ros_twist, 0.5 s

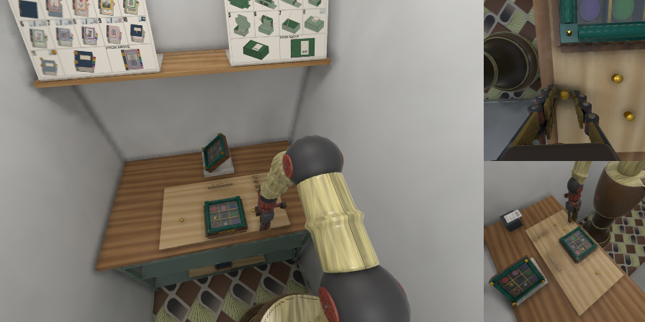R 493 145 47, -1 0 -100, 95 31 -1, 30. Base. Camera 58 203 988, 67 8 -74, 12 -99 0

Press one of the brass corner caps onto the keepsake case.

twist: {linear: {x: 0.000, y: 0.001, z: -0.003}, angular: {x: 0.01, y: 0.00, z: 0.00}}
gripper: {position: 0.000}
cmd_vel: {linear: {x: 0.000, y: 0.000}, angular: {z: 0.000}}
